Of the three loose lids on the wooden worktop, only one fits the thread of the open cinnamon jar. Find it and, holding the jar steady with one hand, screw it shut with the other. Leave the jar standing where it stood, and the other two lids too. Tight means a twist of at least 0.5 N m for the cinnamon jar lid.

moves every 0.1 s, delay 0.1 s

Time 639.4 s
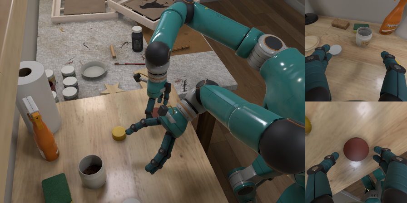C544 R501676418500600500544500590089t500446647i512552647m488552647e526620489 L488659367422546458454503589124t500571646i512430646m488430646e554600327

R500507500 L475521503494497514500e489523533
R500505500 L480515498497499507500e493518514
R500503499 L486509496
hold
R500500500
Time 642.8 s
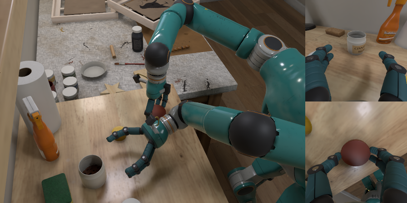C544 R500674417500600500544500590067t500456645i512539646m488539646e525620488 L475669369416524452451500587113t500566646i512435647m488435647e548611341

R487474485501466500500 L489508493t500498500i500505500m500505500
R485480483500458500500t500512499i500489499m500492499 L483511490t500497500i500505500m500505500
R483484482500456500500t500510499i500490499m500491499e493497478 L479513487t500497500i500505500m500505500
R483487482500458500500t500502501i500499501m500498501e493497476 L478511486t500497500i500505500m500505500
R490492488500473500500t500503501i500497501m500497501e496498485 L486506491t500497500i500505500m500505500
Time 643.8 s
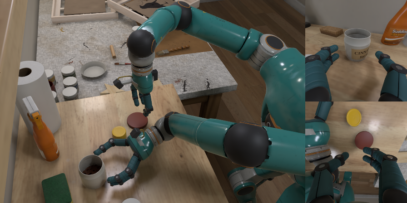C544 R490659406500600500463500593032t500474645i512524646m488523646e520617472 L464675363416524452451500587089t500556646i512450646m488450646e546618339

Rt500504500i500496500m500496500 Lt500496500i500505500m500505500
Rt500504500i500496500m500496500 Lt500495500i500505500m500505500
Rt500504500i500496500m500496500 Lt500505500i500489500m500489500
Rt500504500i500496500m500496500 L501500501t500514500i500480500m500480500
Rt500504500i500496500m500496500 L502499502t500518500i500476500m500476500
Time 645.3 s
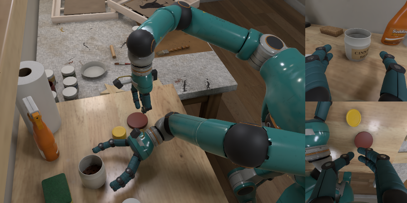C544 R489659407500600500462500592015t500483645i512515647m488515646e520617473 L464675362416524452451500587116t500567646i512434647m488434647e546618339

R496502506500494500500t500473500i500529500m500528500 L487504492t500498500i500505500m500505500
R496503505500492500500t500476500i500526500m500525500 L489503493t500498500i500505500m500505500
R496504504500490500500 L492502495t500497499i500505500m500505500
R496505504500488500500 L494502497t500497499i500505500m500505500
R496506504500487500500 L496501498t500496500i500505500m500505500
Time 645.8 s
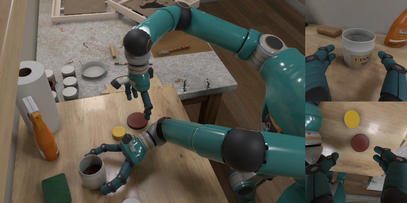C544 R487660410500600500450500587090t500446646i512553647m488553647e520618474 L458677359416524452451500587105t500564646i512441647m488441647e545621338

R497506504500487500500 Lt500496500i500505500m500505500
R497505504500486500500 Lt500496500i500505500m500505500
R498505503500486500500 L500500500t500496500i500505500m500505500
R498505502500485500500 Lt500496500i500505500m500505500
R499505502500485500500 Lt500496500i500505500m500505500
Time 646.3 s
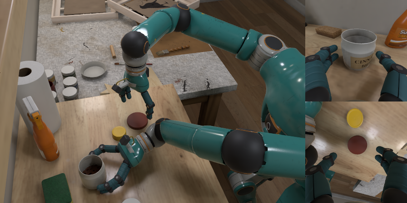C544 R485663412500600500430500571096t500443646i512556647m488556647e520620476 L457678358416524452451500587092t500558646i512448647m488448647e545621338

R499505501500485500500 Lt500496500i500505500m500505500
R499505500500486500500 Lt500495500i500505500m500505500
R500505500500486500500 Lt500495500i500505500m500505500
R500505500500487500500 Lt500495500i500505500m500505500
R500505500500488500500 Lt500496500i500505500m500505500
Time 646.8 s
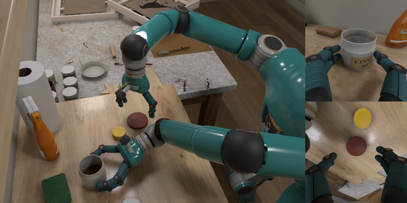C544 R485666412500600500413500549096t500443646i512556647m488556647e520622477 L457678358416524452451500587078t500551646i512456647m488456647e545621338

R500506500500489500500 Lt500496500i500505500m500505500
R500506500500491500500 Lt500496500i500505500m500505500
R500505500500492500500 Lt500496500i500505500m500505500
R500505500500494500500 Lt500501500i500499500m500505500
R500505500500496500500 Lt500496500i500503500m500503500
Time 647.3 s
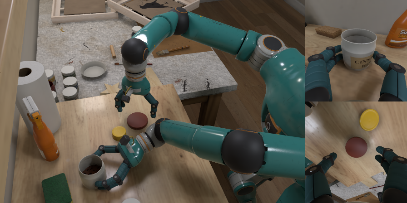C544 R485669412500600500405500531096t500443646i512556647m488556647e519624477 L457678358416524452451500587068t500547645i512461647m488462647e545621338

R500505500500497500500 Lt500482498i500513498m500511498
R500505500 Lt500468494i500522496m500520496
R500505500 Lt500464492i500526494m500525494
R500506500e501500502 Lt500464491i500528493m500527493
R500507500e501499502 Lm500528493
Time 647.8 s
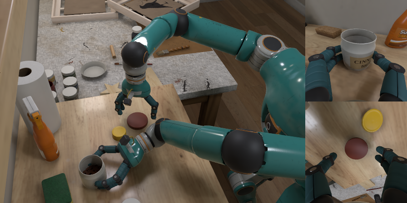C544 R484672412500600500404500527096t500443646i512556647m488556647e519626477 L457678358416524452451500587064t500544645i512462646m488463646e545621338

R500508500
R500509501
R500511501
R500510500
R500510499
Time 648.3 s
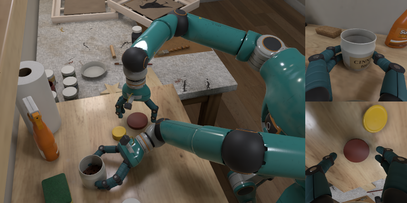C544 R484677412500600500404500527096t500443646i512556647m488556647e519627478 L457678358416524452451500587064t500543645i512462646m488463646e545621338

R501508500
hold
hold
hold
R499500500t500507500i500496500m500496500
R500502500
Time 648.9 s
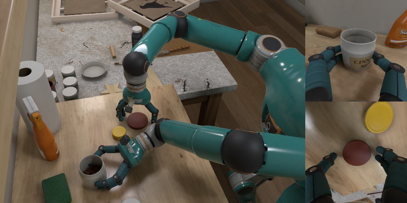C544 R485680412500600500404500527095t500443646i512556647m488556647e519628478 L457678358416524452451500587064t500543645i512462646m488463646e545621338

R501504501i500496500m500495500
R500505501t500501500i500496500m500495500
R500505500i500496500m500495500
R500500500t500501500i500495500m500495500
Rt500502500m500495500
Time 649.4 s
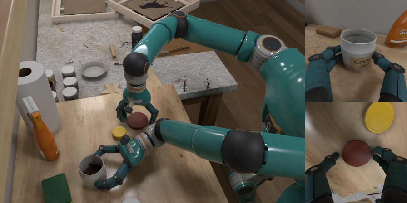C544 R485681413499600500404499527084t500449646i512551647m488550647e519629479 L458678358416524452451500587064t500543645i512462646m488463646e545621338

Rt500503500i500495500m500495500
Rt500503500i500495500m500495500
Rt500503500i500495500m500495500
Rt500503500i500495500m500495500
Rt500503500i500495500m500495500
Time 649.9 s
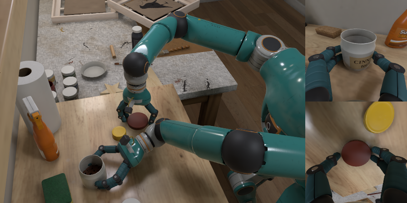C544 R485681413499600500404499527074t500453646i512545647m488542647e519629479 L457678358416524452451500587064t500543645i512462646m488463646e545621338

R500500500t500503500i500495500m500495500
Rt500499500i500495500m500499500
Ri500495500
Ri500495500
Rt500501500i500499500
Rt500506500i500498500m500496500
Rt500511499i500494499m500493499
R500500500t500513499i500492499m500491499
hold
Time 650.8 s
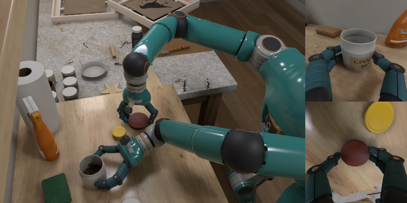C544 R485680413499600500404499527067t500455645i512539647m488539647e519628479 L457678358416524452451500587064t500543645i512462646m488463646e545621338

Rt500512499i500490499m500490499
R500497500 L502499501
R500493500 L507498503
R500487499 L513498506
R499481498 L518498509
R497474494500496499500 L523499512
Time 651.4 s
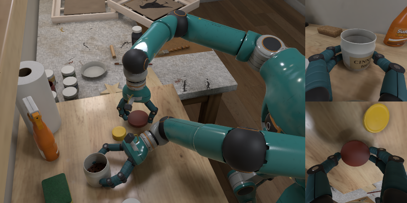C544 R485676412499600500404499527067t500455645i512538647m488539647e519627478 L461677360415524452451500587064t500543645i512462646m488463646e545620338

R494468489500489499500 L528499514
R491466483500483500500 L527500514
R488469478500478500500 L523501512
R485475473500475500500 L517502509
R482482469500475501500 L511502505
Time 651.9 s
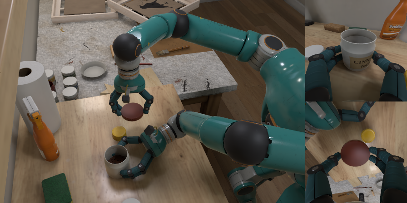C544 R480660404501600500400501498066t500455645i512538647m488539647e517621468 L475677367415524453451500587064t500543645i512462646m488463646e546617340

R481488466500475501500 L506501503
R480493465500474500500
R481498467500476500500
R484502471500479501500
R487503477500483501500
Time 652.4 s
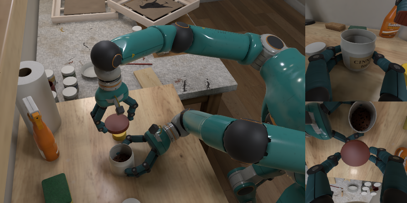C544 R470655386501600500411501454066t500455645i512538647m488539647e517618441 L477678368416524452451500587064t500543645i512462646m488463646e546617341

R490503483500488501500
R494503490500493501500
hold
R499500500500499501500
hold
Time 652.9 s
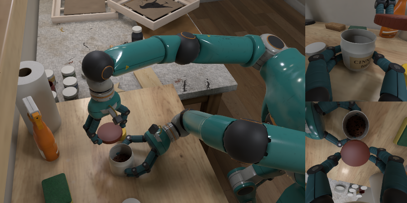C544 R466656380500600500420500440066t500455645i512538647m488539647e520618427 L477678368416524452451500587064t500543645i512462646m488463646e546617341

hold
R503500494
R507500489
R512500483
R514501480
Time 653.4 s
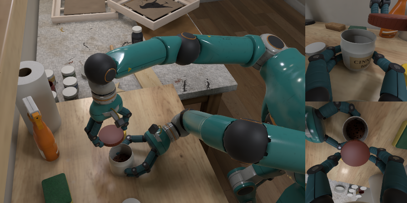C544 R468657377500600500420500440066t500455645i512538647m488539647e521618426 L477678368416524452451500587064t500543645i512462646m488463646e546617341

R514503479
R513506480
R509507486
R505508493
R502508497
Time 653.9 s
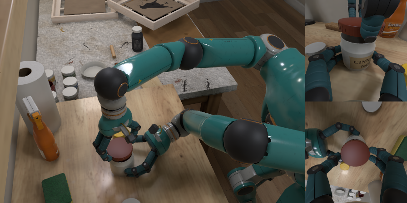C544 R474659367499600500420500440066t500455645i512538647m488539647e522619421 L477678368416524452451500587064t500543645i512462646m488463646e546617341

R500507500
R500506500
R500505500
R500503500
hold
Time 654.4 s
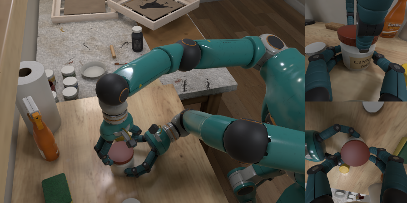C544 R474663367500600500420500440066t500455645i512538647m488539647e521621422 L477678368416524452451500587064t500543645i512462646m488463646e546617341

hold
Rt500516498i500488498m500488498
R500500500500501500500t500527495i500480496m500480496
R500501500500502500500t500535492i500473494m500473494
R500502500500505500500
R500502500500509500500t500535492i500472494m500472494
R499502500500516500500
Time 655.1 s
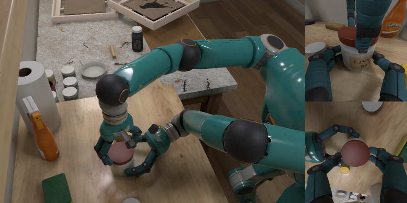C544 R474663367500600500418500443065t500456645i512538646m488538646e521622423 L477678368416524452451500587064t500543645i512462646m488463646e546617341

R499502501500523500500
R500502501500533500500
R500502501500540500500
R500502501500543500500
R500502502500544500500
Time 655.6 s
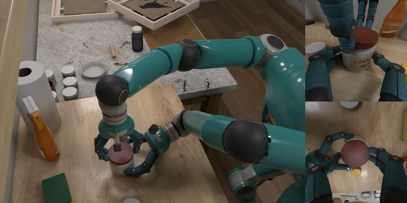C544 R474664367500600500400500490065t500456645i512537646m488538646e521622423 L477678368416524452451500587064t500543645i512462646m488463646e546617341

R500502502500544500500
R500502502500544500500
R501501501500544500500
R501502501500544500500
R501502501500543500500
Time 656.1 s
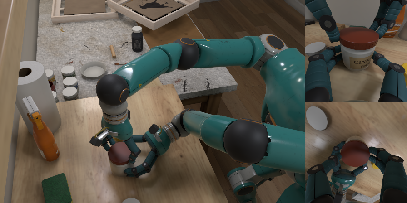C544 R474664368500600500425500567065t500456645i512537646m488538646e520622425 L477678368415524452451500587064t500543645i512462646m488463646e546617341

R501502501500543500500
R501501501500544500500
R501502500500544499500
R502502500500544499500
R502501500500544500500
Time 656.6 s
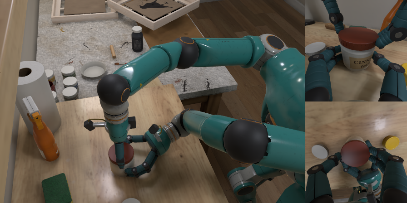C544 R475664368500600500498500600065t500456645i512537646m488538646e520622425 L477678368415524452451500587064t500543645i512462646m488463646e546617341

R502501500500543500500
R501501499500543500500
R501501499500544500500
R501502499500544500500
R501501499500544500500
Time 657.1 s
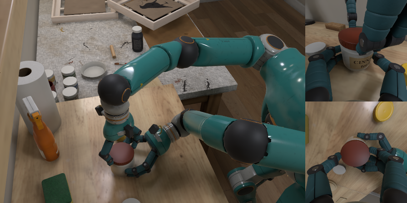C544 R475664368500600500571500570065t500456645i512537646m488538646e520621426 L477678368415524452451500587064t500543645i512462646m488463646e546617341

R501501498500544500500
R501501498500543500500
R501501498500543500500
R501502498500543500500
R501501498500542500500
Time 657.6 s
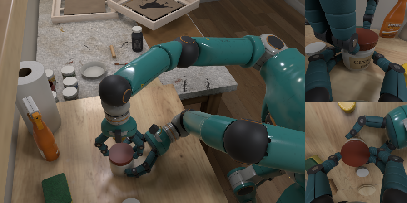C544 R476664367499600500600501496065t500456645i512537646m488538646e520621426 L477678368415524452451500587064t500543645i512462646m488463647e546617341

R500501498500537499500
R500501498500531499500
R500501499500524500500
R500501499500520500500
R500501499500517500500
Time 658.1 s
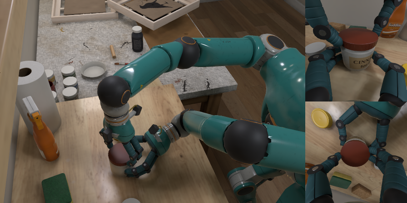C544 R476664367500600500578500437065t500456645i512537646m488538646e521621425 L477678368415524453451500587063t500543645i512461647m488463647e546617340

R500502499500514500500
R500502499500509500500
R500502500500506500500
R500501500500505500500
R500501499500505500500
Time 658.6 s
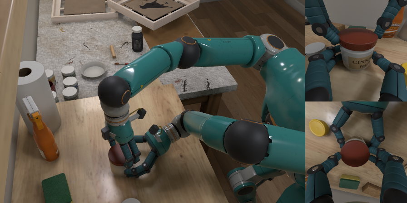C544 R476664367500600500564500423065t500456645i512537646m488538646e521621425 L477678368415524454452500588063t500542645i512461647m488462647e546617340

R500502499500505500500
R500500500500500500500 L500500500500500500500
hold
hold
hold
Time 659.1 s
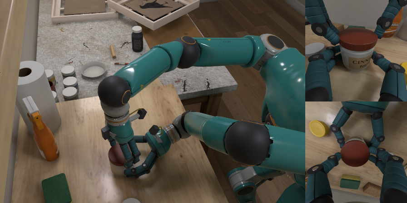C544 R476664367500600500563500422065t500456645i512537646m488538646e521621425 L477678368414524455454500589063t500542645i512461647m488462647e546616339

hold
hold
hold
hold
hold
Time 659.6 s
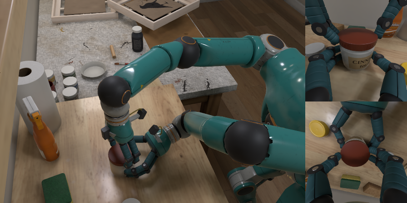C544 R475664367500600500563500422065t500456645i512537646m488538646e521621425 L477678368414524455453500588063t500542645i512461647m488462647e546616340

hold
Rt500527495i500480496m500479496
R500499500t500509499i500493499m500493499
Rt500499500i500501500m500501500
R500498500t500498500i500502500m500502500
R500498500t500497500i500503500m500503500
R500497500t500497500i500504500m500504500
